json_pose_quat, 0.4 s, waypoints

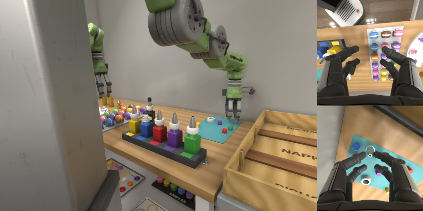R 511 -524 902, 0 0 -100, -99 16 0, 15, tips 18 -16 146, 18 15 147, -18 18 146, -18 -16 146. L 436 100 1046, 0 0 -100, 66 75 0, 52, tips 19 34 146, 18 -34 146, -18 -34 146, -18 34 146. Base. Camera -285 -227 1170, 96 8 -25, 7 -100 -4
{"right": {"position": [0.511, -0.524, 0.902], "rotation": [0.001, -0.650, 0.760, -0.001], "gripper": 0.015, "thumb": [0.018, -0.016, 0.146], "index": [0.018, 0.015, 0.147], "middle": [-0.018, 0.018, 0.146], "ring": [-0.018, -0.016, 0.146]}, "left": {"position": [0.436, 0.100, 1.046], "rotation": [0.001, 0.355, 0.935, -0.001], "gripper": 0.052, "thumb": [0.019, 0.034, 0.146], "index": [0.018, -0.034, 0.146], "middle": [-0.018, -0.034, 0.146], "ring": [-0.018, 0.034, 0.146]}, "base": [0.000, 0.000, 0.000]}

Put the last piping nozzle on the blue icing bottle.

{"right": {"position": [0.510, -0.524, 0.897], "rotation": [0.002, -0.649, 0.761, 0.003], "gripper": 0.009, "thumb": [0.018, -0.014, 0.146], "index": [0.018, 0.013, 0.147], "middle": [-0.018, 0.013, 0.146], "ring": [-0.018, -0.008, 0.146]}, "left": {"position": [0.436, 0.100, 1.045], "rotation": [0.002, 0.352, 0.936, -0.001], "gripper": 0.053, "thumb": [0.019, 0.035, 0.146], "index": [0.018, -0.034, 0.147], "middle": [-0.018, -0.035, 0.147], "ring": [-0.018, 0.035, 0.146]}}
